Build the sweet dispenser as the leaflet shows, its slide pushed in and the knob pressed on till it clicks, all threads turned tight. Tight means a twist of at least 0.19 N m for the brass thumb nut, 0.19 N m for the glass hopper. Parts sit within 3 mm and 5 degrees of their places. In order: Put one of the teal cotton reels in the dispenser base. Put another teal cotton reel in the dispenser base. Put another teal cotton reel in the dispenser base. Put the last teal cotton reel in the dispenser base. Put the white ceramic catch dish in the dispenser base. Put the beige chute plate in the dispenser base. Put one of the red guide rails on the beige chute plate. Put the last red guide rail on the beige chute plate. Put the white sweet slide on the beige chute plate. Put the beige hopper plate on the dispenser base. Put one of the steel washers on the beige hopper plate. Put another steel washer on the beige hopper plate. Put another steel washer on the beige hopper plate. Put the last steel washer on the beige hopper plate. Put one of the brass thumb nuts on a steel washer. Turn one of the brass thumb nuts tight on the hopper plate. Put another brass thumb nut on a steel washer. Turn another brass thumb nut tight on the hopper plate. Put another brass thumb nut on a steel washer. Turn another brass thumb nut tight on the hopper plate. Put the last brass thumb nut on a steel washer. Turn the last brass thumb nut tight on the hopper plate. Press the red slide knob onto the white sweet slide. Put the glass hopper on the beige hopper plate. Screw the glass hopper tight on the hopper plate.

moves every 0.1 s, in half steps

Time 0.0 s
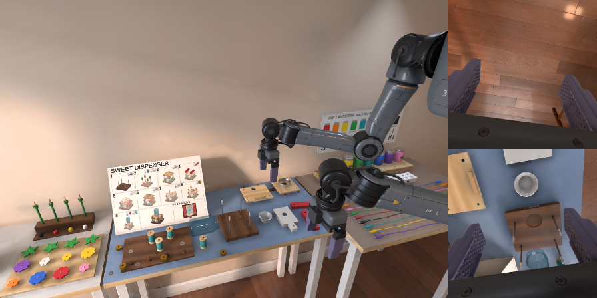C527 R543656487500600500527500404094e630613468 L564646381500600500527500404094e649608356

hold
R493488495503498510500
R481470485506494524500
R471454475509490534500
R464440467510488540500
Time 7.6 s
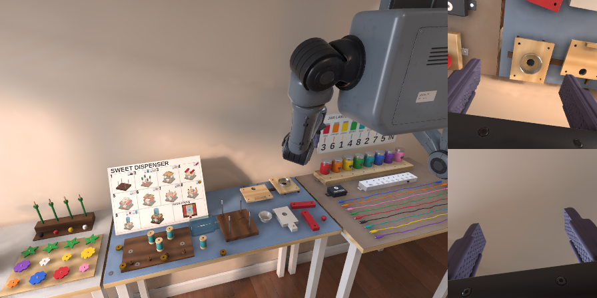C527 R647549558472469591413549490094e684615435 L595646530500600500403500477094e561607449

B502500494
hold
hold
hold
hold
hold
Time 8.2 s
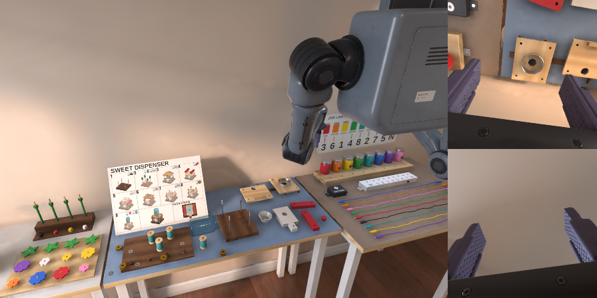C527 R647549558473469591413549491094e684615435 L595646530500600500402500478094e561607450

hold
L498494508504506503500
L492482527514516509500
L486466550525528514500
L486448571536542521500
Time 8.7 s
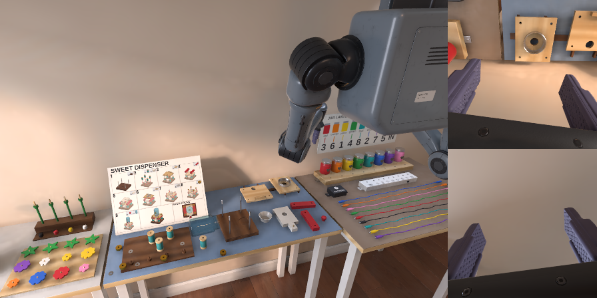C527 R647549558473469591413549491094e684615435 L593641538493599514400494494094e558606453

L493428585543558529500
L503410591549572537500
L519398587555584543500
L538394572554594551500
L558400549552602559500e414450543
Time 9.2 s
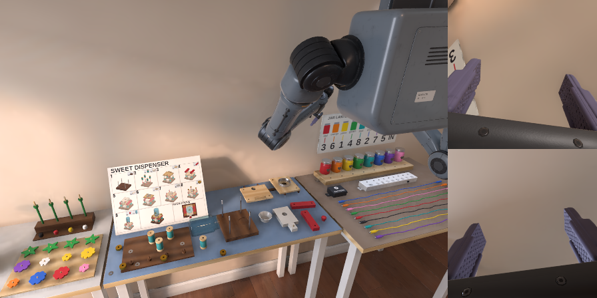C527 R647549558473469591413549491094e684615435 L599615560489574567432445549094e542598464

L570420517546610566500e404438542
L568456480538616571500e403430536
L559496444526616575500e405424526
L532536411514614577500e407418518
L494572386501610579500e410414509
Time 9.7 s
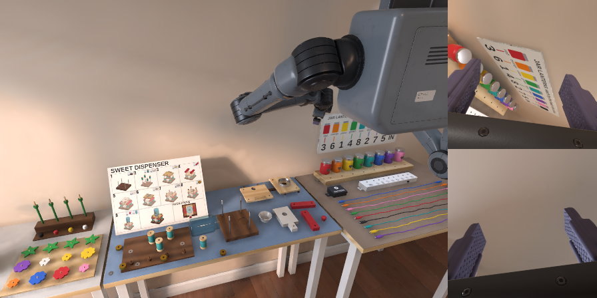C527 R647549558473469591413549491094e685615435 L612611547528560575545423545094e517577473

L447596367489602578500e414414500
L406602357479590572500e420414490
L372594353469578566500e427416482
L352578354462568561500e439422478
L346558360458556554500e449430477
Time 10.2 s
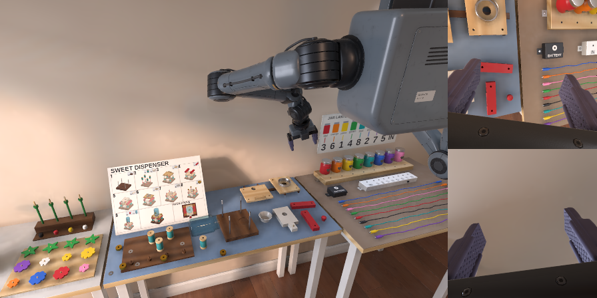C527 R647549558473469591413549490094e685615435 L582635509524591533597476498094e496555469

L353538372461544546500e457440475
L369520386463534538500e468450478
L393506405468526529500e478464480
L420500430475516520500e483472484
L449498455482510514500
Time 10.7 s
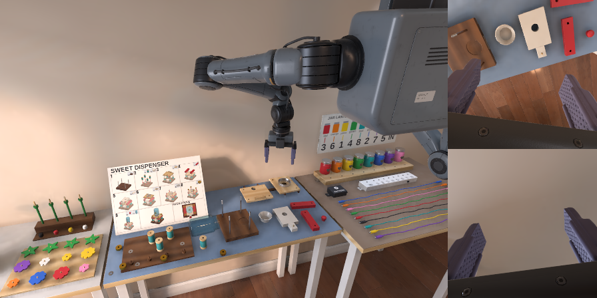C527 R647549558473470591413549490094e685615435 L552639483502600503597499476094e486543462

L477498478
L494500494
L499500498498500501500
hold
L501500502
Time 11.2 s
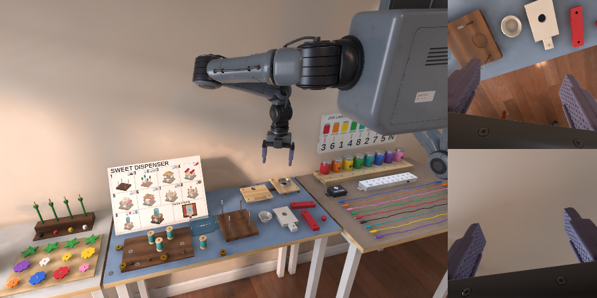C527 R647549558473469591413549491094e684615435 L551639481500600500597500474094e486542462

hold
L497502499500500500460
L476504488500500500460
L448506475500500500460
L416510461500500500460
L393514448500500500473
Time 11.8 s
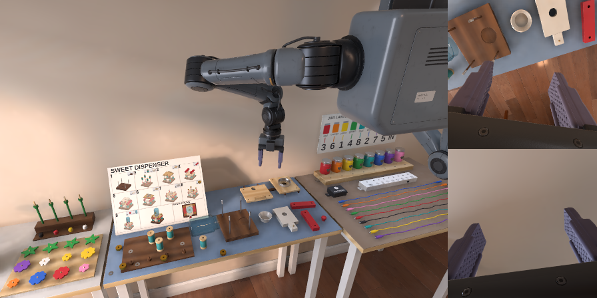C527 R647549558473469591413549490094e684615435 L540640476500600500597500474060e478541450

L383516442
L381516443
L380516444
L380516444
L380516444
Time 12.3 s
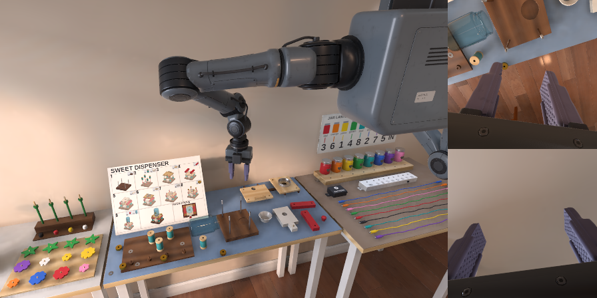C527 R647549558473470591413549490094e685615435 L507644461500600500597500474047e470537410

L381516443
L382516445
L389514448
L410512459e515494451
L437508470
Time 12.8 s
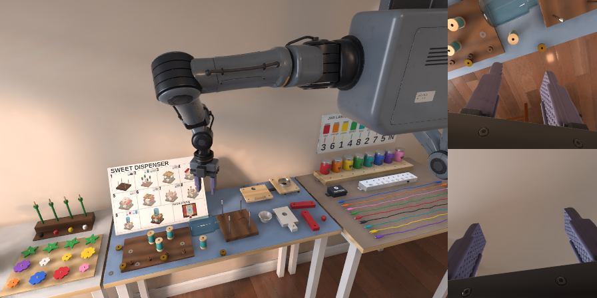C527 R647549558473470591413549490094e685615435 L477648446500600500597500474047e473533388

L467504486
hold
hold
hold
hold
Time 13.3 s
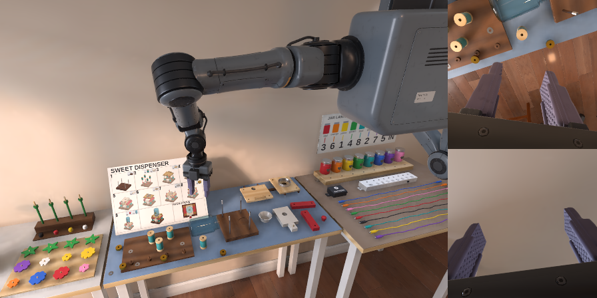C527 R647549558473469591413549491094e684615435 L473649444500600500597500474047e473533387

R500506500 L500506500
R500516500e501514497 L500516500e502518499
R500528500e500528500 L500528500e503532496
R500538500e500538500 L502538499e501538497
R500544500e501540497 L502546499e499540503
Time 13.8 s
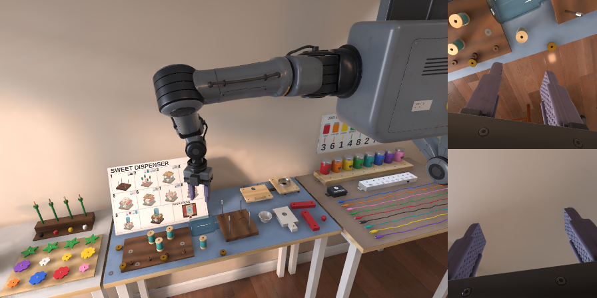C527 R647556558473469591413549491094e684620435 L473656444500600500597500474047e473539387

R500552500e501540493 L500550500e498542505
R500546500e500540496 L498546501e499540503
R500540500e500540500 L500540500e500538500
R500538500e500540500 L500538500e500540500
R500538500e501540502 L500538500e501540497
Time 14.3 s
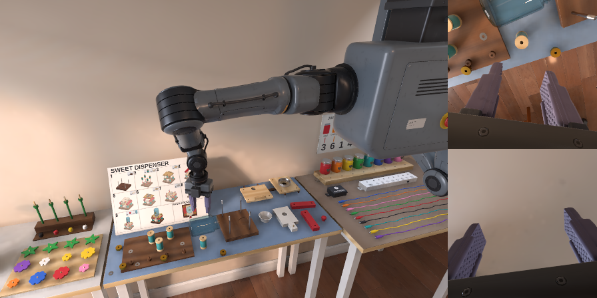C527 R647569558473469591413549491094e685631434 L473668444500600500597500474047e473550388

R500540500e500540500 L500540500e500540500
R500540500e500540500 L500540500e500540500
R500538500e500540500 L500538500e500540500
R500540500e500540500 L500540500e500538500
R500540500e500540500 L501540502e500540500
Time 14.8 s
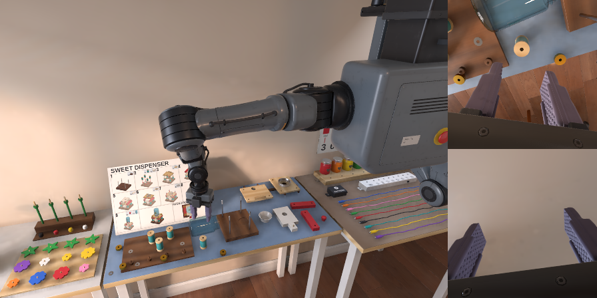C527 R647580558473469591413549491094e685642434 L473680444500600500597500474047e473561388

R500540500e500540500 L500540500e500540500
R500538500e500540500 L500538500e501540497
R500536500e499540503 L500538500e501540497
R500540500e500540500 L500540500e500540500
R500540500e500540500 L500540500e500538500
